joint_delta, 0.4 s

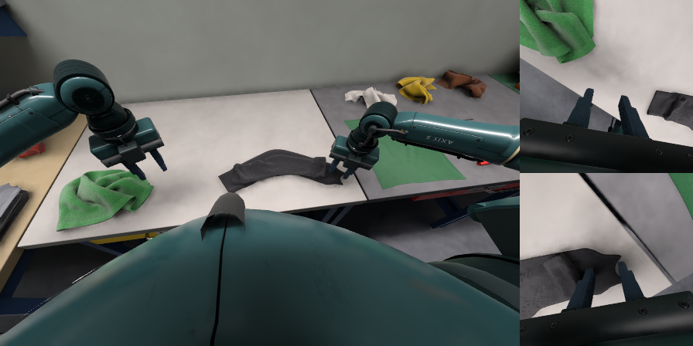R joints 62 68 -81 113 -106 75 -104, 399 -302 821, 4 5 -100, -50 -86 -6, 36. L joints 66 52 -64 118 80 -103 86, 398 211 933, 0 0 -100, 41 -91 0, 40. Torso joints 379. Base. Head -8 55. Camera 101 -10 1296, 57 -8 -82, -14 -99 0

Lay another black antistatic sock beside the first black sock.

R496498498496496495500500 L501500500500501498501500 B500500500
